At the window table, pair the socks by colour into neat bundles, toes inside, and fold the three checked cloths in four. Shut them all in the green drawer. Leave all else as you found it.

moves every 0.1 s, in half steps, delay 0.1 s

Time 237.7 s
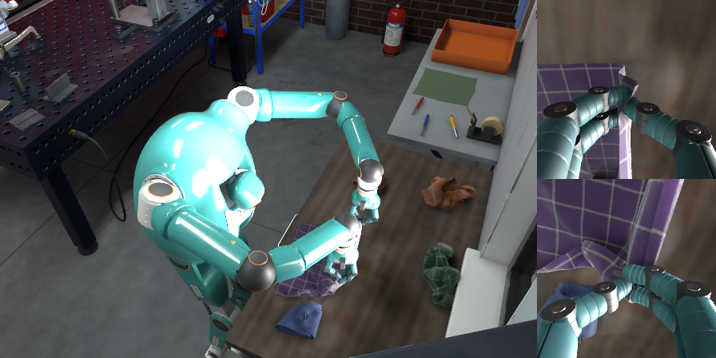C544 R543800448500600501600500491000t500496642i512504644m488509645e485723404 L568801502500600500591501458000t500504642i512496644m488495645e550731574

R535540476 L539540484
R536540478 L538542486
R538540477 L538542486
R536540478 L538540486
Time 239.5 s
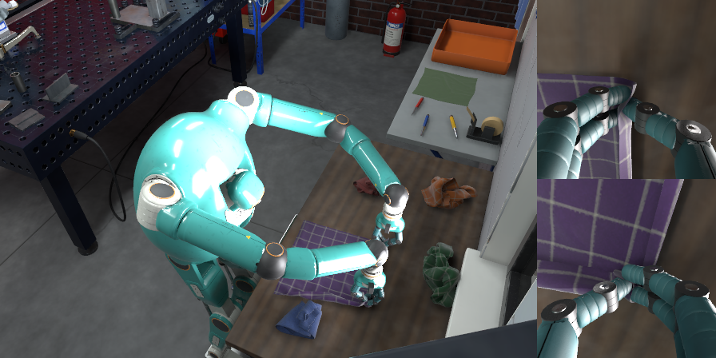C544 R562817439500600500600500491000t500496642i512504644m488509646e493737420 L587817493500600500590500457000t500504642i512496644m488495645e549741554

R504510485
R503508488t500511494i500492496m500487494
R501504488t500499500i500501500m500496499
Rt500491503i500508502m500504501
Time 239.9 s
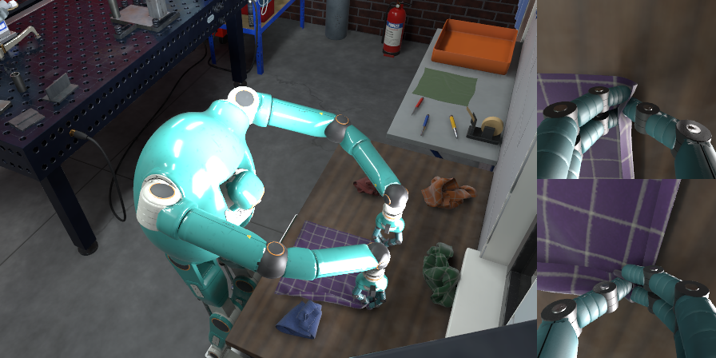C544 R564818438500600501600500491000t500496642i512504644m488509646e494738422 L587817492500600500590500457000t500504642i512496644m488495645e549741554

R499500489t500489504i500510503m500505501
Rt500490503i500509502
Rm500504500
Rt500497500i500504500m500503500
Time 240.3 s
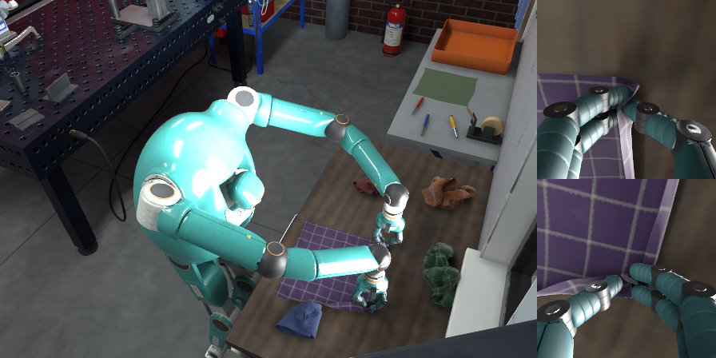C544 R564818436500600500600500491009t500486646i512513647m488513647e494738422 L588817493501600501591500458000t500504642i512496644m488495645e549741554

Ri500502500
R502500499
Rt500497500i500503500m500503500
Rm500503500
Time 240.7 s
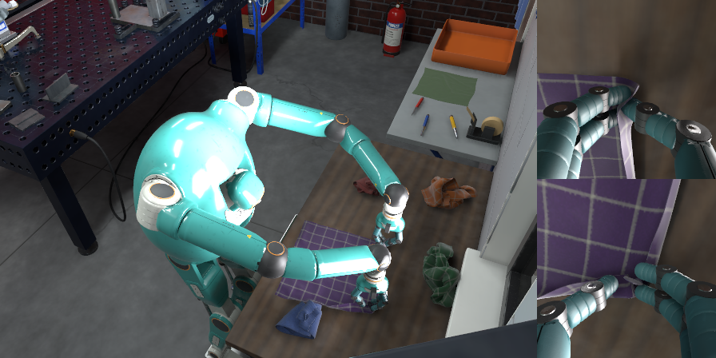C544 R564819436500600500600500491015t500483646i512516647m488516647e494738422 L588817493501600500591500458000t500504642i512496644m488495645e549741554

hold
hold
Rt500497500i500503500m500503500
R501498497m500503500
hold
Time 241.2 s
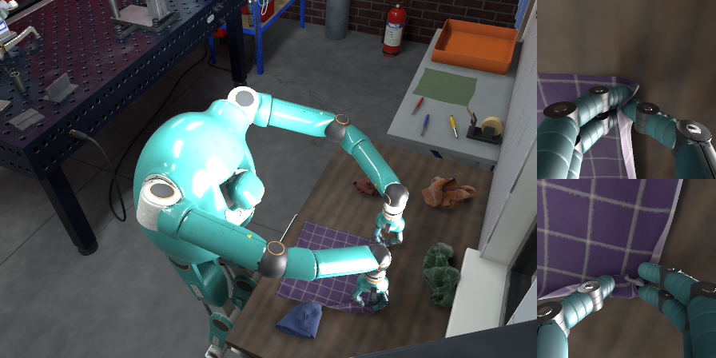C544 R564818436500600500600500491023t500479646i512520647m488519647e494738422 L588817493501600500591500458000t500504642i512496644m488495645e549741554

hold
Rt500497500i500503500m500503500
hold
R501500497
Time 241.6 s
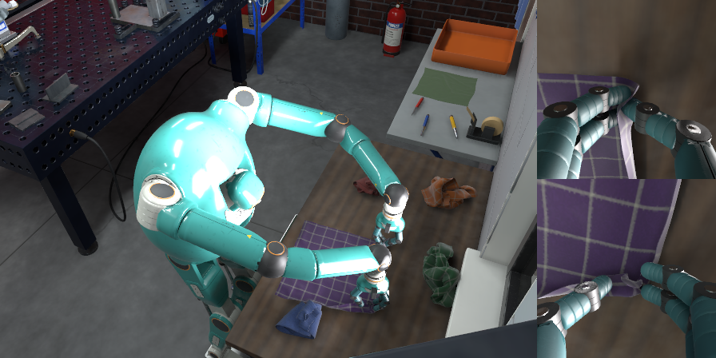C544 R564818436500600500600500491028t500477646i512522647m488522647e494738422 L588817493501600500591500458000t500504642i512496644m488495645e549741554

hold
Rt500497500i500503500m500503500
R497492499
R496484497
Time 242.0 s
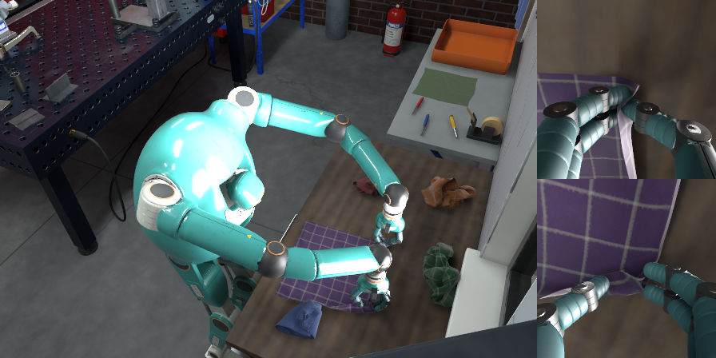C544 R564818436500600500600500491033t500474646i512525647m488524647e494738422 L588817493501600500591500458000t500504642i512496644m488495645e549741554

R497474495t500497500i500503500m500503500
R496470495m500503500e498474483
R495466494t500496500i500504500m500504500
R492466493
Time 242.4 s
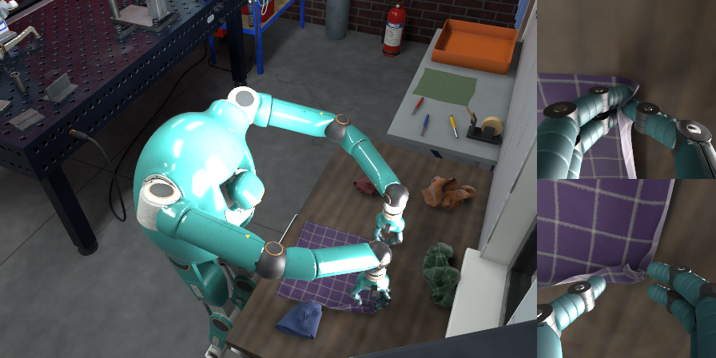C544 R563812435500600500600500491040t500471646i512528647m488528647e493734419 L588818493501600500591500458000t500504642i512496644m488495645e549741554

R488464488500508500500
R484464485500514500500
R483464484501518502500
R483466484501518502500
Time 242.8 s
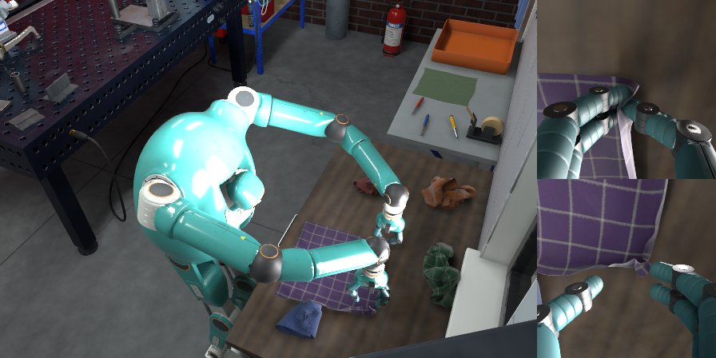C544 R560804432500600500599500484044t500469646i512530647m488530647e491729413 L588817493501600500591500458000t500504642i512496644m488495645e549741555

R485472487500514500500
R489478492500510500500
R494488496
hold
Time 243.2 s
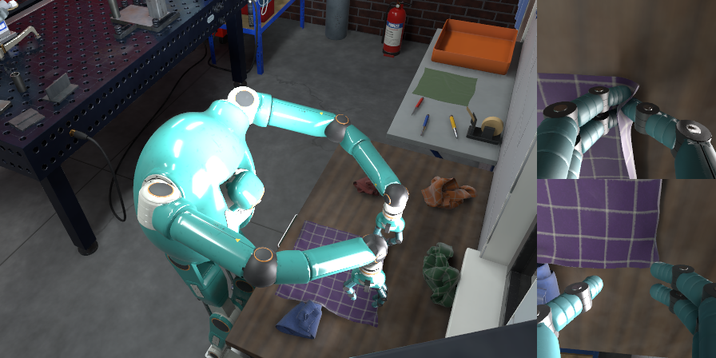C544 R558799429500600500597500474044t500469646i512530647m488530647e488725408 L588817493501600500591500458000t500504642i512496644m488495645e549741555

R500500500
hold
R500500500500502500500t500504500i500496500m500496500
R502508499t500506499i500496499m500496499
R505518497500502500500t500503500i500497500m500497500
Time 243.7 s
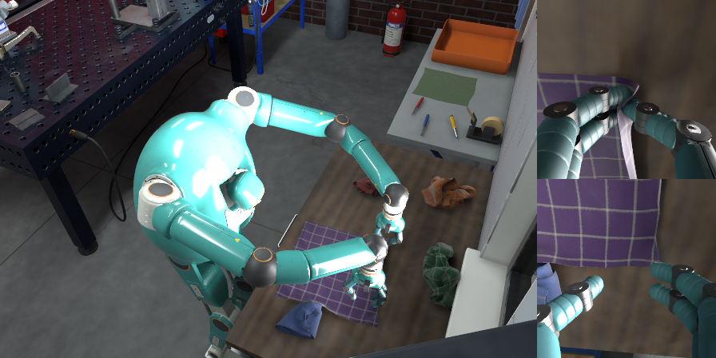C544 R558799429500600500596500474041t500470646i512529647m488529647e488725408 L588817493501600500591500458000t500504642i512496644m488495645e549741555

R509530496500504500500t500507498i500494499m500494499
R511538495500506500500t500500501i500499500m500499500
R513542494500506500500t500499500
R513540494500506500500
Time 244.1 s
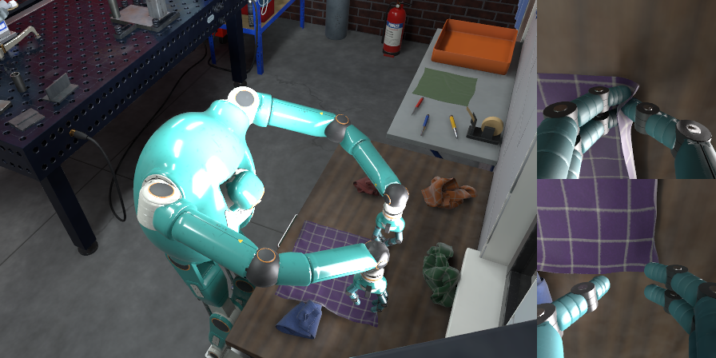C544 R560806428500600500596500470033t500475645i512525646m488525646e489729410 L588818493501600500591500458000t500504642i512496644m488495645e549741554

R511540495500506500500
R511540495500506500500
R510534497499506498500
R505526497
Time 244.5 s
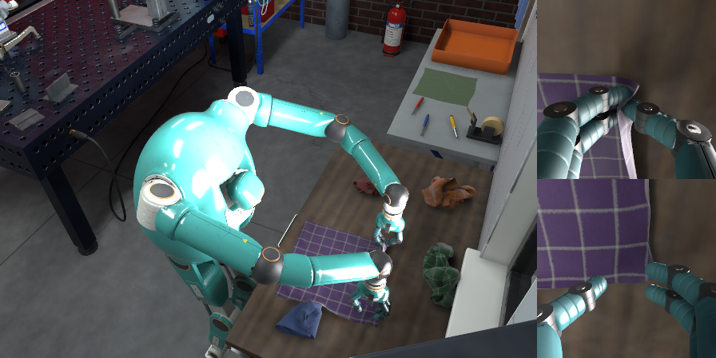C544 R562814427499600500594501466036t500473645i512526646m488525646e491735415 L588817493501600500591500458000t500504642i512496644m488495645e549741555

R502520499
R502516499500500500500
R500516500
R500516500
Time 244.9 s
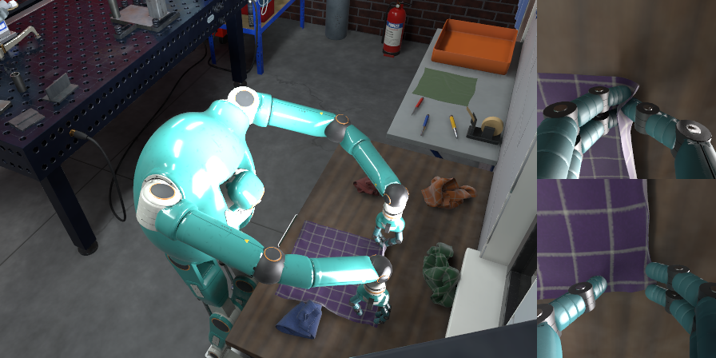C544 R563819427500600500594500465036t500473645i512526646m488525646e492738418 L588817493501600500591500458000t500504642i512496644m488495645e549741555

R500514500
R500510500
hold
hold
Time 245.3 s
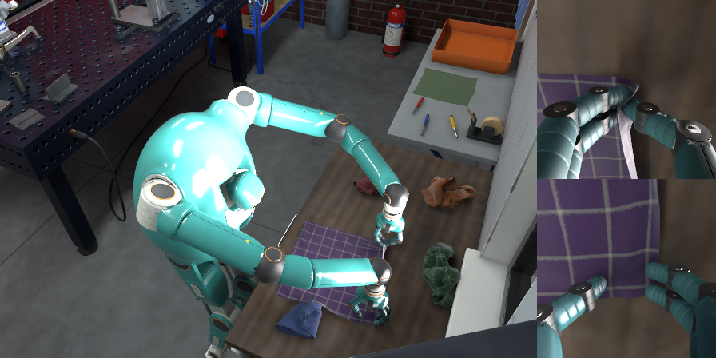C544 R563821427500600500594500465036t500473645i512526646m488525646e492740419 L588817493501600500591500458000t500504642i512496644m488495645e549741555

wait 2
R498502501t500503500i500498500m500498500
Rt500511497i500492498m500492498
R496502502t500519494i500485496m500485496
R496502502t500523491i500481494m500481494
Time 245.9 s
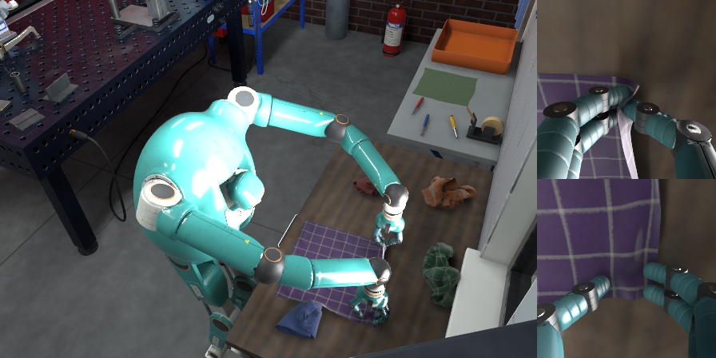C544 R562821427500600500594500465026t500479644i512522645m488521645e492740419 L588818493501600500591500458000t500504642i512496644m488495645e549741554

R496500502t500518492i500484495m500484495
R496500502t500512496i500489497m500489497
R496500500t500504500i500494499m500494499
R496500500t500503501i500497501m500495500e500492496
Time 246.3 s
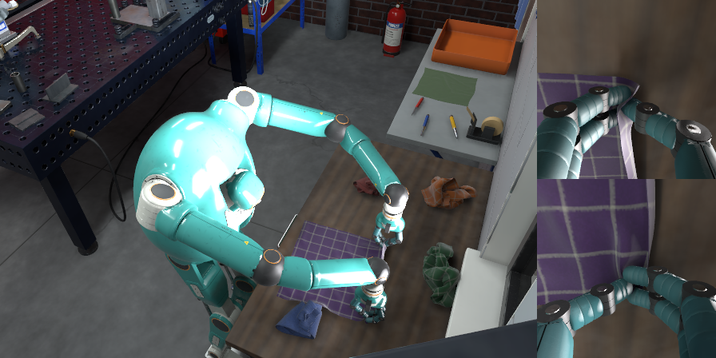C544 R561821428500600500594500465000t500497638i512505641m488508642e491740418 L588817493501600500591500458000t500504642i512496644m488495645e549741555

Rt500502501i500499501
R498500501t500503500i500498501m500494499
R495502503
Rt500505498i500496499m500492497
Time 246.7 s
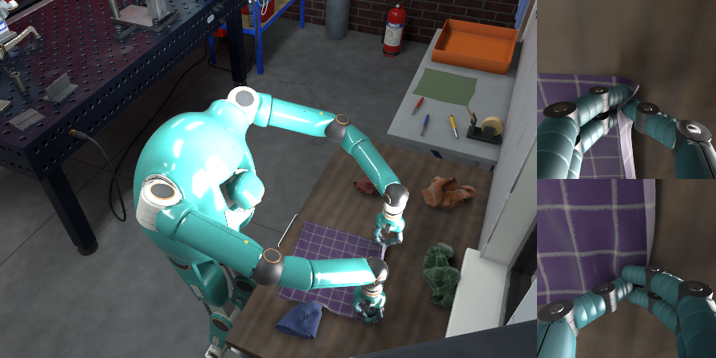C544 R561821428500600500594500465000t500497640i512504643m488507644e491739417 L588817493501600500591500458000t500504642i512496644m488495645e549741554

R496500502t500507497i500494498m500491496
R496502502t500509496i500493497m500489496
R496502500t500511494i500491496m500487494
R496500500t500512494m500486494
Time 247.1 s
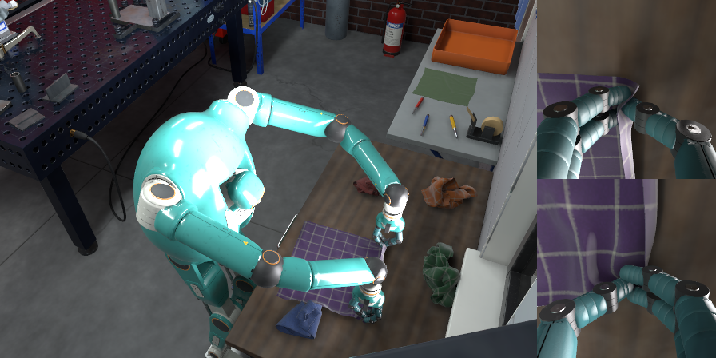C544 R560822428500600500594500465000t500498640i512502643m488507644e490738416 L588817493501600500591500458000t500504642i512496644m488495645e549741554

Ri500491496
Rt500512494m500486494
Ri500491496
Rt500512493i500490495m500485493
Rt500513493
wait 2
R498496501 L498496501
R496490502 L495490503
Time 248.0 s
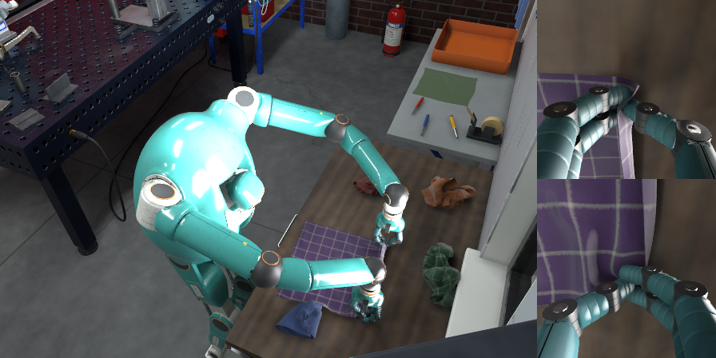C544 R559821428500600500594500465000t500499641i512502643m488506645e490738415 L588817493501600500591500458000t500504642i512496644m488495645e549741554

R496482502 L493482503
R494478505 L489478505
R489474505 L484474508
R485472505 L478472509
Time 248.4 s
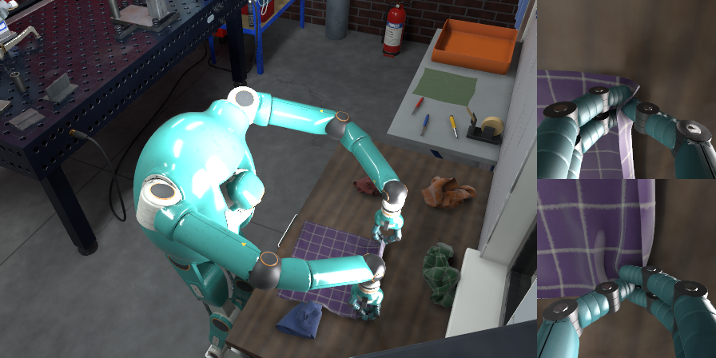C544 R558818429500600500594500465000t500499641i512502643m488506645e489736413 L586814494501600500591499458000t500504642i512496644m488495645e550739557

R481470507 L473470513
R478470509 L469468515
R477470511 L469468515
R477472511 L469468515
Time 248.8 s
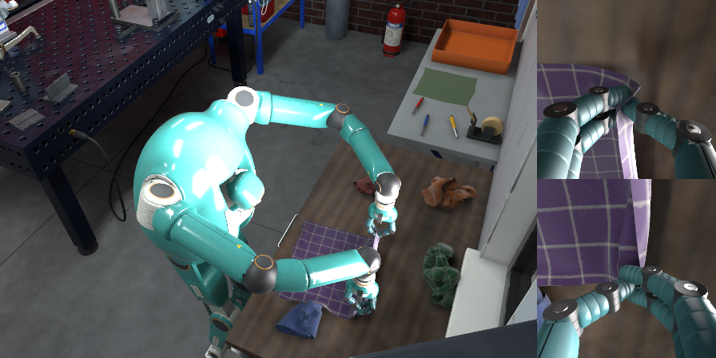C544 R554812430500600500594500465000t500499641i512502643m488506645e486732407 L580808496501600500591499458000t500504642i512496644m488495645e551736564

R474474510 L466472517
R468478511e485476478 L462476518
R465482515e484478477 L458484518
R461486516 L454488520
